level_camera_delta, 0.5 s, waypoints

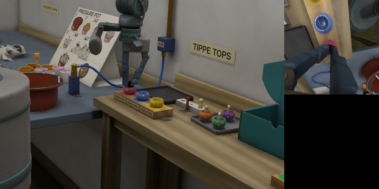R -26 382 1447, -1 100 0, -100 -1 -5, 9. Camera 442, 1 28 96, 100 -5 0

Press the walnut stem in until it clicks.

R500497500500501500497
